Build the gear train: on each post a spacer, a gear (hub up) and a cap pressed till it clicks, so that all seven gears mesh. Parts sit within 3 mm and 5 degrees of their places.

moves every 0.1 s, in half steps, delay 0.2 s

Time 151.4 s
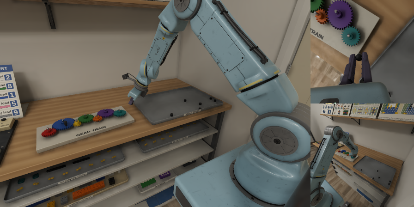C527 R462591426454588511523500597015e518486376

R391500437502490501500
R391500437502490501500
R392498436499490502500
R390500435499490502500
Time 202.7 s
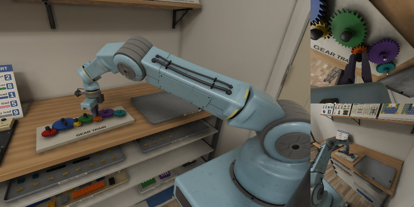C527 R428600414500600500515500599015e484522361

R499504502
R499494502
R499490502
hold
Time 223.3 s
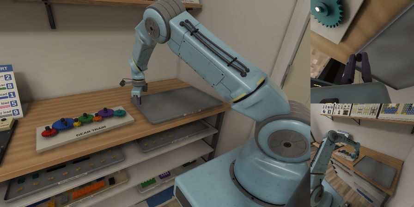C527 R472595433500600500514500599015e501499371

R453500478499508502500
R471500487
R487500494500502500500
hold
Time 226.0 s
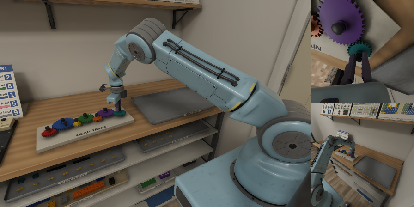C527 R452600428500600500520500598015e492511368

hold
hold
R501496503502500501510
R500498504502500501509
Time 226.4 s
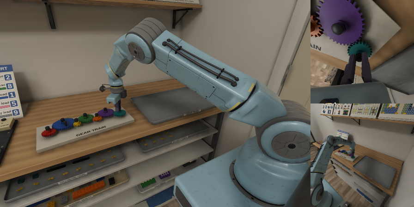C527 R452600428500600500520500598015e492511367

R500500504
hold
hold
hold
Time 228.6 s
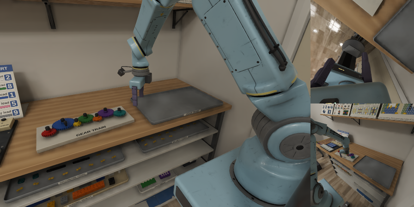C527 R484570401500600500520500598071e516471343

hold
hold
hold
hold
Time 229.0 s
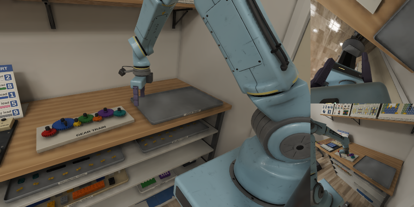C527 R484570401500600500520500598071e517471343

hold
hold
hold
hold
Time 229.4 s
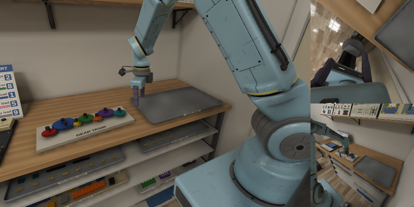C527 R484570401500600500520500598071e517471343

hold
hold
hold
hold
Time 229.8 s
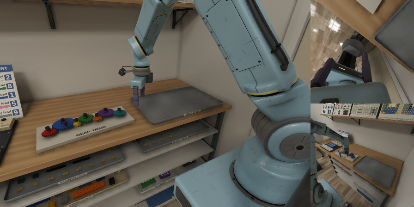C527 R484570401500600500520500598071e517471343

done
